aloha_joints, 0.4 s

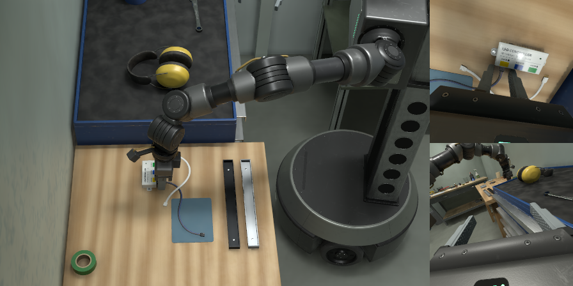R joints 35 43 -28 133 -43 4 -105, 432 -71 130, 18 98 -7, 98 -19 -3, 110. L joints -66 145 16 51 -43 48 -52, 630 585 14, 8 2 -100, 18 -98 0, 30. Torso joints 639. Camera 382 1719 1634, 6 -62 -78, -99 -13 3
[-1.150, 2.533, 0.279, 0.896, -0.744, 0.829, -0.912, 0.27, 0.606, 0.744, -0.480, 2.313, -0.758, 0.076, -1.824, 1.00, 0.639]

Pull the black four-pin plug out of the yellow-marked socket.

[-1.152, 2.532, 0.279, 0.892, -0.745, 0.831, -0.909, 0.00, 0.607, 0.744, -0.481, 2.314, -0.759, 0.076, -1.824, 1.00, 0.639]
